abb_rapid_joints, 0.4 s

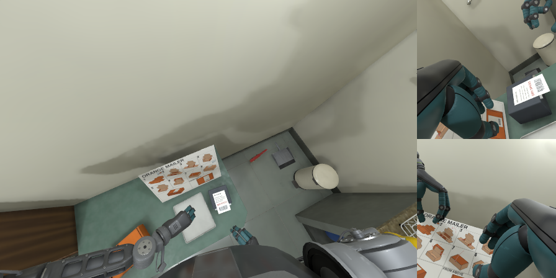R joints -18 44 -97 93 59 88 -39, 20 -94 1053, 65 50 -58, 64 6 77, 32, tips 15 23 124, 23 70 125, 6 70 125, -10 40 66. L joints 29 69 -113 136 133 30 -116, 137 101 1073, 19 -18 -97, -34 91 -24, 20, tips 15 -29 124, 21 -64 125, 4 -65 125, -12 -65 122. Torso joints 672. Base. Head -12 69. Camera 214 -12 1810, 35 -8 -93, -21 -98 0
T_ROB_R: MoveAbsJ [-18.2,44.4,-97.5,93.4,59.4,88.1,-38.6], vmax, fine, tool0;
T_ROB_R: g_MoveTo 31.8;
T_ROB_R: Set_thumb [15.1,23.3,124.0];
T_ROB_R: Set_index [23.4,70.1,125.3];
T_ROB_R: Set_middle [6.3,70.2,125.1];
T_ROB_R: Set_ring [-10.2,40.1,66.2];
T_ROB_L: MoveAbsJ [28.7,69.3,-112.6,136.4,133.2,30.3,-116.0], vmax, fine, tool0;
T_ROB_L: g_MoveTo 20.4;
T_ROB_L: Set_thumb [15.2,-29.1,124.4];
T_ROB_L: Set_index [20.9,-64.2,125.4];
T_ROB_L: Set_middle [4.1,-64.7,125.3];
T_ROB_L: Set_ring [-12.2,-65.0,121.8];
Set_torso [671.7];
Set_base [0.0,0.0,0.0];
Set_head [-12.1,68.8];

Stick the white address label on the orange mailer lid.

T_ROB_R: MoveAbsJ [-18.2,44.5,-97.4,93.5,59.4,88.2,-38.6], vmax, fine, tool0;
T_ROB_R: g_MoveTo 32.3;
T_ROB_R: Set_thumb [15.2,23.3,123.9];
T_ROB_R: Set_index [23.4,70.2,125.3];
T_ROB_R: Set_middle [6.2,70.2,125.0];
T_ROB_R: Set_ring [-10.2,40.8,65.9];
T_ROB_L: MoveAbsJ [28.7,69.2,-112.6,136.4,133.1,30.3,-115.9], vmax, fine, tool0;
T_ROB_L: g_MoveTo 20.5;
T_ROB_L: Set_thumb [15.4,-28.9,124.6];
T_ROB_L: Set_index [21.1,-64.0,125.7];
T_ROB_L: Set_middle [3.6,-65.4,125.2];
T_ROB_L: Set_ring [-12.2,-64.9,121.8];
Set_base [1.6,-9.8,-0.8];
